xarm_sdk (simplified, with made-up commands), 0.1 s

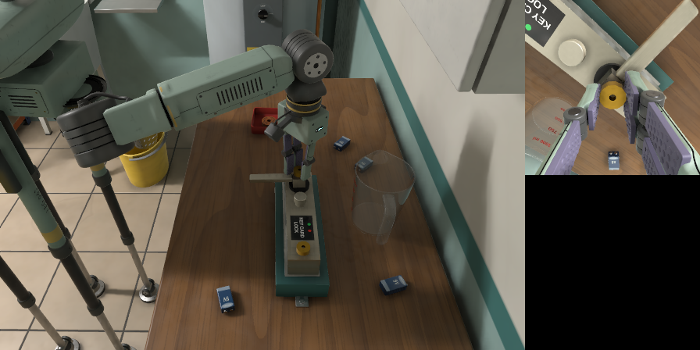R 734 -123 149, 0 0 -100, -72 69 0, 23. Base. Camera 730 -742 702, -9 73 -68, 99 10 -2
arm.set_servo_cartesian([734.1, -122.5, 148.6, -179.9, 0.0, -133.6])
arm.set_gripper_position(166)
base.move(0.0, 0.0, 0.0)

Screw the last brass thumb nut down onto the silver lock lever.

arm.set_servo_cartesian([735.2, -122.6, 148.6, -179.9, 0.0, -131.7])
arm.set_gripper_position(140)
